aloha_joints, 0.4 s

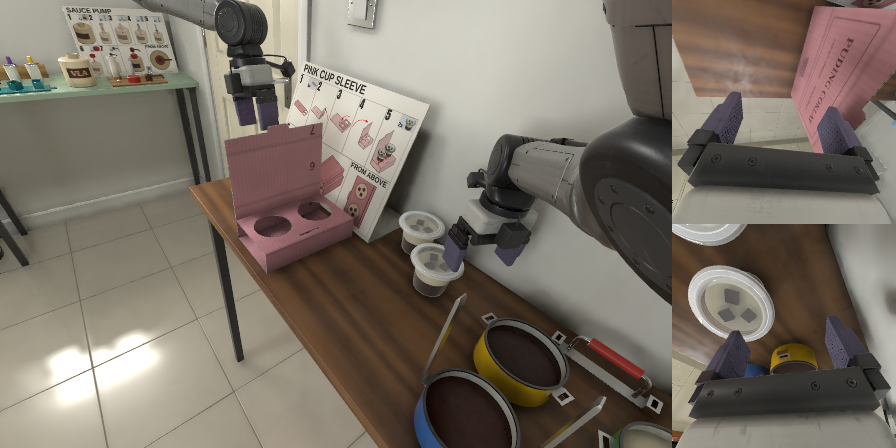R joints 24 35 -55 81 42 -72 -26, 442 -263 97, 0 0 -100, 89 -46 0, 94. L joints 20 54 -66 123 45 -68 62, 285 205 208, -1 -23 -97, -2 -97 23, 94. Torso joints 642. Base. Camera -22 -398 441, 55 59 -59, 77 -63 8
[0.348, 0.950, -1.160, 2.150, 0.788, -1.194, 1.081, 1.00, 0.423, 0.609, -0.962, 1.406, 0.734, -1.255, -0.450, 1.00, 0.642, 0.000, 0.000, 0.000]

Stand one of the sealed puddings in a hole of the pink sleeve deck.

[0.348, 0.950, -1.160, 2.150, 0.788, -1.194, 1.081, 1.00, 0.420, 0.640, -1.043, 1.476, 0.727, -1.234, -0.653, 1.00, 0.642, 0.000, 0.000, 0.000]
